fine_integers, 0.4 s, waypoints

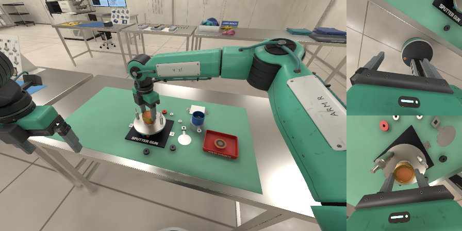R 583 93 106, 0 1 -100, -70 -71 -1, 58. L 347 299 207, 0 0 -100, 0 -100 0, 110. Camera 138 -1 503, 74 -2 -68, -3 -100 0
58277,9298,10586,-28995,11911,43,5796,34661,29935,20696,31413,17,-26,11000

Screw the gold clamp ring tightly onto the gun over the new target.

58282,9308,10613,-26612,16842,45,7297,34668,29895,20698,31421,14,-13,11000
